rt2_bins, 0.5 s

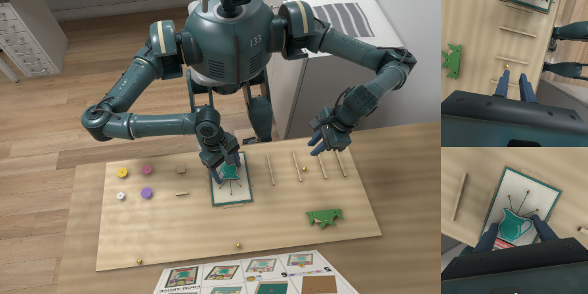R 431 -85 31, 26 17 -95, 55 -84 0, 73. L 438 170 107, -2 -31 -95, -100 6 0, 22. Base. Camera 821 -126 851, -51 3 -86, 16 99 -5

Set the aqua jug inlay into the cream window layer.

0 128 128 127 128 128 128 62 128 128 128 128 128 128 204 128 128 128
